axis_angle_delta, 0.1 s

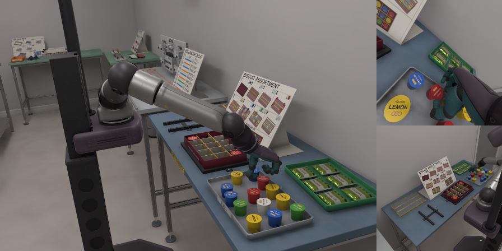R 473 -465 893, 0 0 -100, 100 0 0, 29, tips 16 17 107, 16 77 108, 6 43 74, -10 40 66, -21 39 59. Base. Camera -22 -1389 1460, 25 91 -34, 95 -29 -7

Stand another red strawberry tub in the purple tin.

position: 0.0 0.0 -1.0; rotation: -0.06 -0.16 0.98 0.2; thumb: 0.0 0.0 0.0; index: 0.0 0.0 0.0; middle: 0.0 0.0 0.0; ring: 0.0 0.1 0.0; little: 0.0 0.0 0.0
